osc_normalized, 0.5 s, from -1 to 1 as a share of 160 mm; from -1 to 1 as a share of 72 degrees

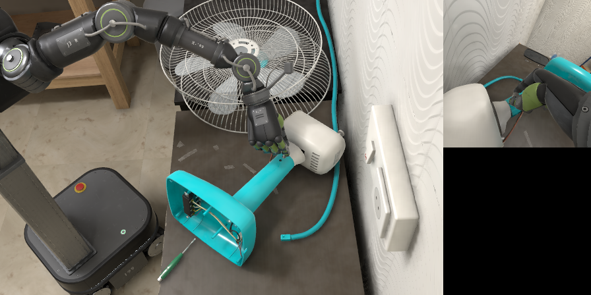R 397 -662 126, 24 -27 -93, -73 -68 1, 4, tips 17 38 113, 19 65 113, 6 50 64, -12 47 57, -26 45 53. Camera -128 -1172 1102, 34 51 -79, 72 -69 -13

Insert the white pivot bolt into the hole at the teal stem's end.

[-0.012, 0.005, -0.102, 0.000, 0.000, 0.000, 1.00, 0.000, 0.000, 0.000, 0.000, 0.000, 0.000, 0.000, 0.000, 0.000, 0.000, 0.000, 0.000, 0.000, 0.000, 0.000]
